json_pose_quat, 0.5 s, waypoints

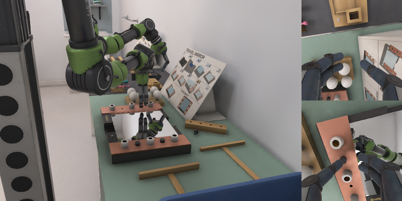R 358 157 79, 4 -1 -100, -14 -99 0, 30, tips 0 -27 147, 12 21 147, -12 20 146. L 512 424 152, 0 0 -100, 97 -24 0, 33, tips 0 25 145, 12 -24 147, -12 -24 146. Base. Camera 90 -870 505, 27 89 -37, 96 -28 3
{"right": {"position": [0.358, 0.157, 0.079], "rotation": [0.003, 0.997, -0.072, 0.018], "gripper": 0.030, "thumb": [0.000, -0.027, 0.147], "index": [0.012, 0.021, 0.147], "middle": [-0.012, 0.020, 0.146]}, "left": {"position": [0.512, 0.424, 0.152], "rotation": [0.001, 0.787, 0.617, -0.001], "gripper": 0.033, "thumb": [0.000, 0.025, 0.145], "index": [0.012, -0.024, 0.147], "middle": [-0.012, -0.024, 0.146]}, "base": [0.000, 0.000, 0.000]}

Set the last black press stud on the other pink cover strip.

{"right": {"position": [0.389, 0.118, 0.097], "rotation": [0.090, 0.942, 0.204, 0.251], "gripper": 0.026, "thumb": [0.000, -0.022, 0.145], "middle": [-0.012, 0.021, 0.146]}, "left": {"position": [0.511, 0.423, 0.152], "gripper": 0.032, "index": [0.012, -0.025, 0.147]}}
